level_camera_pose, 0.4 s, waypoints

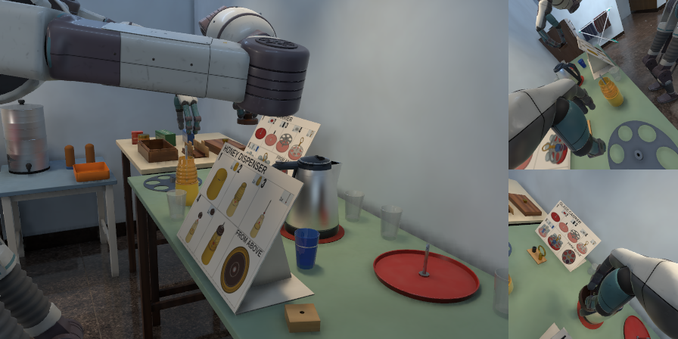R -20 185 1276, 1 100 -2, 70 0 71, 15, tips 22 39 153, 30 72 154, 6 77 154. L -250 305 1649, 0 100 0, -51 0 86, 74, tips 21 -11 153, 30 -105 155, 5 -106 155. Base. Camera 534, 0 27 96, 100 -2 0
R495546569501600498570500571015t500500500i500500500m500500500 L438576662500600500449500586074t500500500i500500500m500500500 B500500500

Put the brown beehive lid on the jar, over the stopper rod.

R467553595501600499554501584001t500511497i500495498m500494498 L438576662501600500449500586074
